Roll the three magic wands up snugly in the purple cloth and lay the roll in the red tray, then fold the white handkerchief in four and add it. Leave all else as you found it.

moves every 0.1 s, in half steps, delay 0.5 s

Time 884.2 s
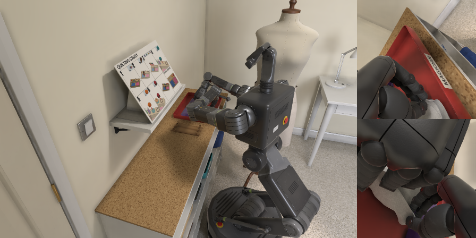C533 R533731646473596511462500407000t518539624i523558624m507549627r490543556l478542551e611693618 L558731636473596511462500407000t516467623i523455624m506455625r490457556l478458551e521680541

hold
R501498498
hold
hold
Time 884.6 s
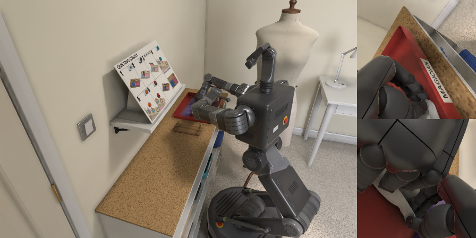C533 R535736651474596510462500407000t518539624i523558624m507549627r490543556l478542551e609691618 L560736641474596510462499407000t516467623i523455624m506455625r490457556l478458551e528681544

hold
R500496502t498508497i500501500m499495497r500500501l500500501 L502496500t500495499i500501500m500501498r499500501l500500501
R501496506t498497499i501507501m500507499r500500503 L503496503t500502500i502489503m501489501r500501502
R503496505t498485500i501514501m500520499r500498508l501498504 L504496507t500510501i503474503m500477501r500502505l500501504
R503498505500500502500t498480500i501515501m500523499r500498505l501497507 L502496508502500501500t499514501i502473502m500474502r500502508l501502505
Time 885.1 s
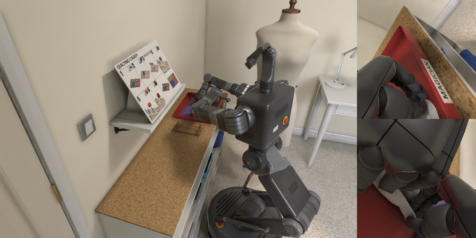C533 R535736651474596511462500407000t518539624i523558624m507549627r490543556l478542551e609691618 L559736641474596510462500407000t516467623i523455624m506455625r490457556l478458551e528681544

R503496505t499483501m499519500r500499503 L501494506i500484500m499481500r500501507
R503494505t499492500r500500502 L503494505i498492498
R503494505m500503500l500500502 L503496505500500502500t500502500r500500502l500500502
R503492505500500502500r500500502 L503492505i499498499m500499500
R503478503r500500502 L503476503501500504500l500500502
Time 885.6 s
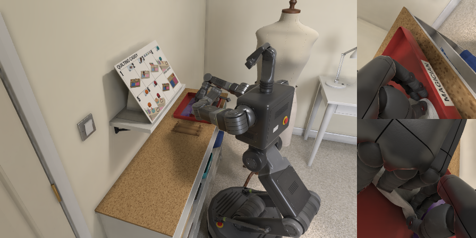C533 R536736653474596511462500407010t516535624i523564625m507556625r490542559l478541552e608690619 L560736642474596510462500407010t515470623i525444626m507445625r490459558l478458552e529681545

R502460500501500504500 L502454500
R501442496503500503500 L504438491503498505500
R499438488503500503500 L505434478503496505500l500501501
R488440470 L511442454505492505500
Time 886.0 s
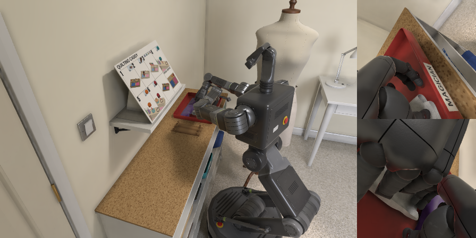C533 R536735654474596511462500407040t515520624i524574625m506575625r490541564l479539559e608689619 L561735644473596511462500407040t515481624i524426625m506426625r490460565l479460557e531681546

R478448452500498502500 L518454432505488505500e454486481
R468456438500496500500 L520466417507486504500l501500500e453490477
R464458433 L523470412507486504500
R463462429500496498500 L523472410505484505500
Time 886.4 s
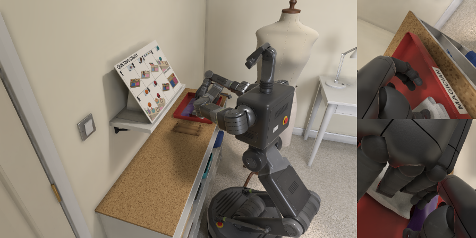C533 R536729655471595511462500407040t515519624i524574625m506574625r490541565l479539559e610688620 L561728645471595512463500407040t515481624i524426625m506426625r490460566l478460559e530677547

R466464430 L523472410505484505500
R466464430498496500500 L523472412505484505500
R467466434498496500500 L522474416505486505500
R471470443 L519478427503488503500e496494501
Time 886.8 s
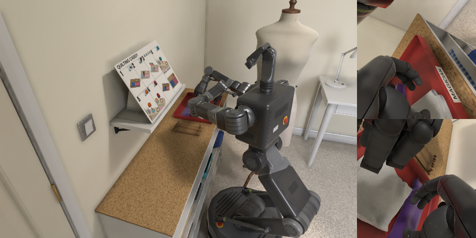C533 R533719647470595512463500407040t515519624i524574625m506574625r490541565l479539559e610689620 L564719634467593514469503405040t515481624i524426625m506426625r490460566l478461560e522674543

R479476458 L515482445503490503500
R490486476 L509490469500494502500
R496494491500498500500 L505496486
R500498498
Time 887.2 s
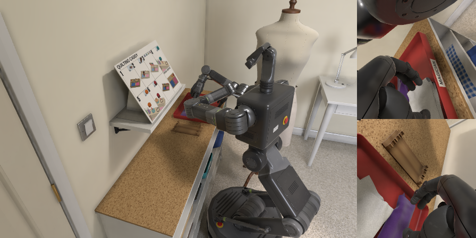C533 R526712634471595511465500406040t515519624i524574625m506574625r490541565l479539559e606691617 L568713616463592515479507403040t515481624i524426625m506426625r490460566l479461559e516674539

hold
hold
hold
hold
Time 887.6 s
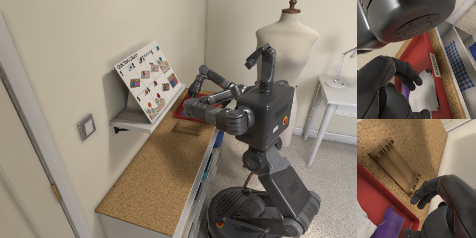C533 R521707625470595510467500406040t515519624i524574625m506574625r490541565l479539559e603691615 L571710605460590515485510402040t515481624i524426625m506426625r490460566l479461559e516674540

R501496496 L499498496
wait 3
Li500499500
Lt516492501i501488501m500495501r500500501
Lt540474493i502466496m500478503r499500517l500501506
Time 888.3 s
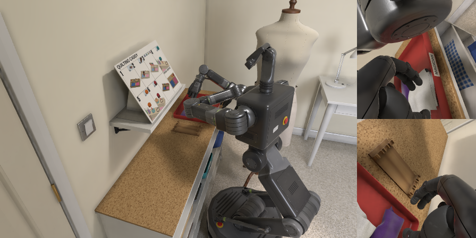C533 R521707625470595510467500405040t515519624i524574625m506574625r490541565l479539559e603691615 L571710605460591514485509401040t515481624i524426625m506426625r490460566l479461559e516674539

Lt551453478i503444482m500452498r496473548l496493528
Lt536439462i502449475m499439485r491422546l487460544
Lt502438455i501467478m498452480r493402516l479424523
Lt491460469i500486487m498475484r496424484l484426497
Lt489481485i500496496m499489491r501475487l495460486
Lt495498499i496509509m500501501r501496496l499490493
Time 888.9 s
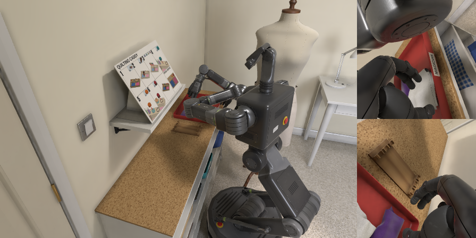C533 R521707625470595510467500405040t515519624i524574625m506574625r490541565l479539559e603691615 L571710605460591514485509401045t543467623i525402624m506412628r490461577l479462563e516674539

Lt496513510i490539526m499536517r501525514l501507505
Lt489528514i491571528m500586505r504568511l507540514
Lt478540509i496579514m502593469r506591477l516572494
Lt468543496i499552502m503562452r506569452l516566466
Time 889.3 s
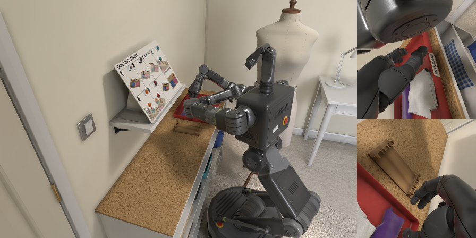C533 R521707625470595510467500405040t515519624i524574625m506574625r490541565l479539559e603691615 L571710605460591514485509401030t564402578i527359600m504356611r482366608l460393598e516674539

Lt476532495m502520465r503528453l505537460
Lt487517495i500505499r501504478l505508473
Lt493507498i500503499m500501494r500500492
L498498499500498500500t497502498i500503499m500500496l501500496
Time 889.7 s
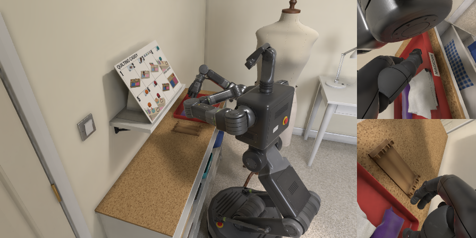C533 R521707625470595510467500405040t515519624i524574625m506574625r490541565l479539559e603691615 L571710605460591514485509401000t555410585i518395624m503395626r484392618l461396599e516674539

L484504502501494496500t497502498i500503499l501500498
L468512506500488492500
L448522513500480485500
L434528517502472483500
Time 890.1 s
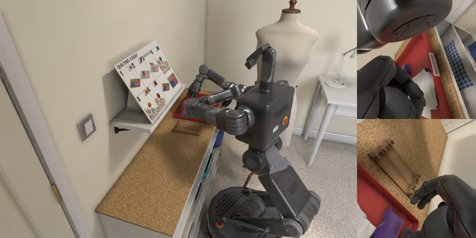C533 R521707625470595510467500405040t515519624i524574625m506574625r490541565l479539559e603691615 L571710605460591514485509401000t524454583i517448626m506456578r490460568l477461562e516674539

L425532521503468479500
L423532522503468479500e473526466
L421534522503468479500e475524467
L422534520503470481500e480524468
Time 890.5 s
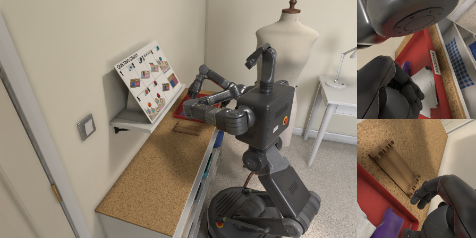C533 R521707625470595510467500405040t515519624i524574625m506574625r490541565l479539559e603691615 L568711606462592513489509401000t521456581i517452625m506456575r490460566l478461560e514675538

L428538518503472481500e484526471
L436540516504476483500
L455546511503484489500
L471552507501492496500
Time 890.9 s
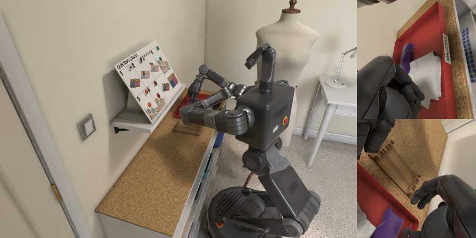C533 R521707625470595510467500405040t515519624i524574625m506574625r490541565l479539559e603691615 L555718610473596507511510401000t521456581i517452624m506456575r490460566l478461560e509681532

L486546503
L494536500500498500500
L500526498
L501522498
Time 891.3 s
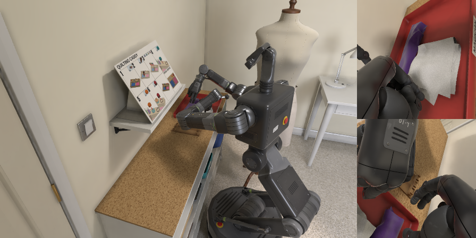C533 R521707625470595510467500405040t515519624i524574625m506574625r490541565l479539559e603691615 L541726614485599504531509405000t521456581i517452624m506456575r490460566l478461560e506685526

L501514498
hold
Li500501500
hold
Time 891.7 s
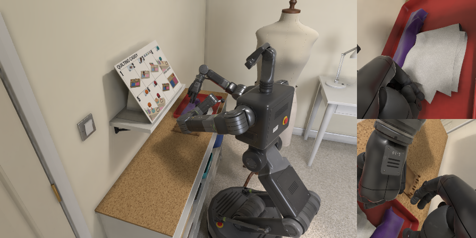C533 R521707625470595510467500405040t515519624i524574625m506574625r490541565l479539559e603691615 L537735615487599504535508407000t521456581i517452624m506456575r490460566l478461560e507690524

Li500499500
L500502500
L500502506
L501502506
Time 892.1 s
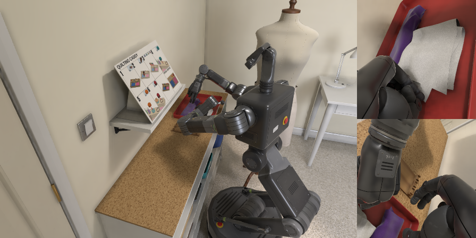C533 R521707625470595510467500405040t515519624i524574625m506574625r490541565l479539559e603691615 L537738615487599504535509407000t521456581i517453624m506456575r490460566l478461560e508692524

L509502502i500497501
L516502496i499497501
L520504491i499496501
L522504488i499496501
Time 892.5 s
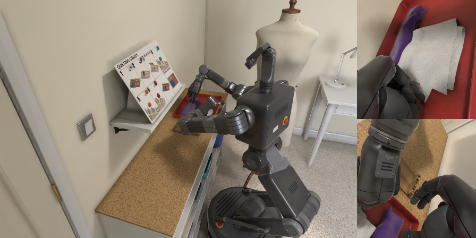C533 R521707625470595510467500405040t515519624i524574625m506574625r490541565l479539559e603691615 L537738616487599504535509407000t521457580i518455623m506456575r490460566l478461560e508692524

L524504488i499496501e503500503
L524504488i499495502
L522504488
L522504488i499495502
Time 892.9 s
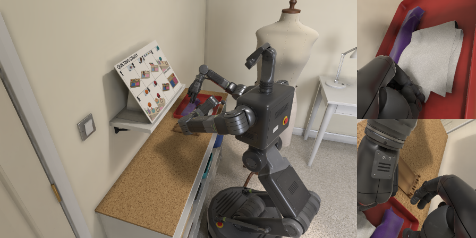C533 R521707625470595510467500405040t515519624i524574625m506574625r490541565l479539559e603691615 L538738616487599504535509407000t521457580i518454624m506456575r490460566l478461560e509692525

L522504490i500497501
L518506491i500499500
Li500499500
L507506494i500503499
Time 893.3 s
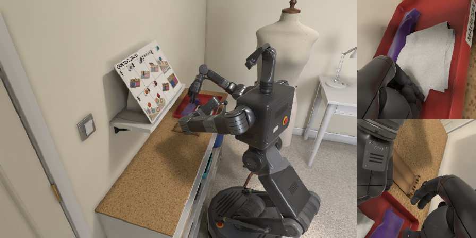C533 R521707625470595510467500405040t515519624i524574625m506574625r490541565l479539559e603691615 L542738614486599505535509407000t521456580i517452625m506456575r490460566l478461560e509692525

Li501507498
Li501505499
Li501506498
Li500503499
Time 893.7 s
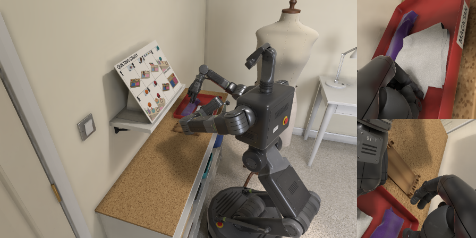C533 R521707625470595510467500405040t515519624i524574625m506574625r490541565l479539559e603691615 L545738613486599505535510407000t521456580i516447626m506456575r490460566l478461560e510693526

Li501503499
hold
Rt500497500i500503500m500503500 L503504495i500503499
Rt500491500i500509500m500509500 L501492496i500502499
